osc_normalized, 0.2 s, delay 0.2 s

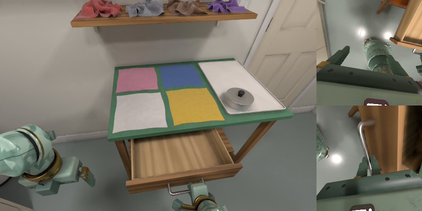R 305 -163 730, 58 0 -81, 81 1 58, 12. L 321 218 913, 0 -1 -100, 0 -100 1, 110. Base. Head -8 45. Camera 149 -11 1373, 70 -10 -71, -14 -99 0

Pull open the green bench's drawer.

[-0.027, -0.001, 0.000, 0.000, 0.000, 0.000, 1.00, 0.000, 0.000, 0.000, 0.000, 0.000, 0.000, -1.00, 0.000, 0.000, 0.000, 0.000, 0.000]
